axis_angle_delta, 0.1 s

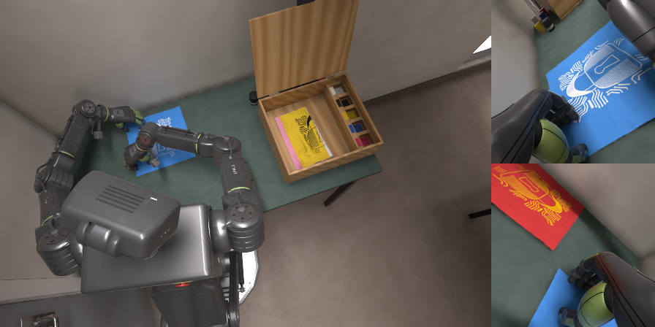R 396 172 16, 1 0 -100, -25 97 0, 38, tips 15 20 124, 21 74 126, 4 73 125, -12 74 121, -28 76 109. L 567 208 16, 0 1 -100, -22 98 1, 38, tips 15 -20 124, 21 -73 125, 4 -73 125, -13 -74 121, -27 -76 110. Base. Camera -58 -232 1194, 32 -1 -95, -12 -99 -3

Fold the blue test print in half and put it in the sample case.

right position: -0.1 0.0 -0.3; gripper: 3.8; thumb: 0.0 0.0 0.0; index: 0.0 0.0 -0.1; middle: 0.0 0.0 0.0; ring: 0.0 0.0 0.0; little: 0.0 0.0 0.0
left position: 0.0 0.1 -0.3; gripper: 3.8; thumb: 0.0 0.0 0.0; index: 0.0 0.0 0.0; middle: 0.0 0.0 0.0; ring: 0.0 0.0 0.0; little: 0.0 0.0 0.0
base: 0.0 0.0 0.0
